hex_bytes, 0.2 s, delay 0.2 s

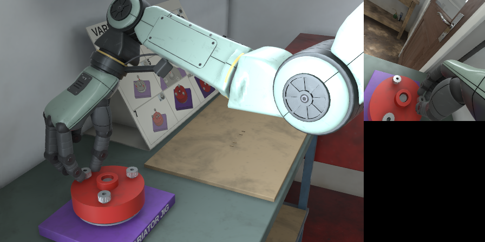R -166 382 620, -1 100 0, -78 0 -63, 14, tips 20 39 149, 31 72 150, 8 72 150, -14 49 80. Camera 1278, 0 43 90, 100 0 0

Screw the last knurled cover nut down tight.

8008008008037F77EBFFF8138AE7C67F27D07DA8007BB7D78008007D2
